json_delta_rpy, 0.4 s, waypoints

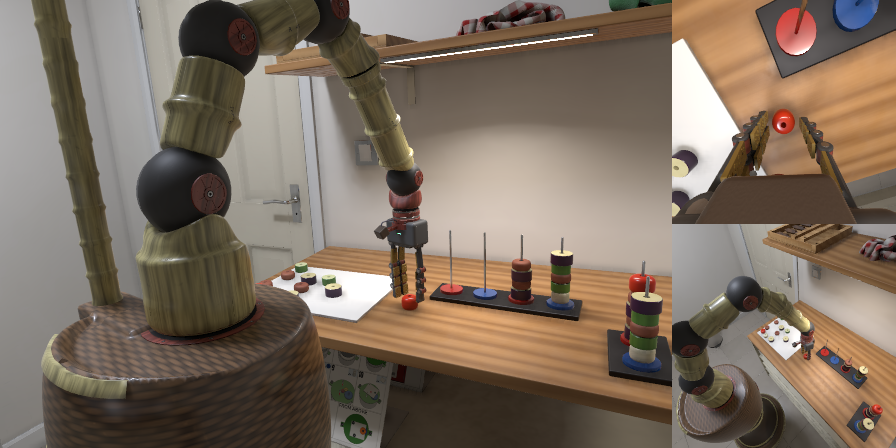R 592 -9 48, 0 0 -100, -18 -98 0, 50. Base. Camera -320 -594 482, 73 65 -23, 65 -76 -8

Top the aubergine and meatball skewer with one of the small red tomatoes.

{"arm": {"position": {"x": -0.9, "y": -0.1, "z": -17.4}, "rotation": {"roll": 0.0, "pitch": 0.1, "yaw": 0.0}, "grip": 0.31}}
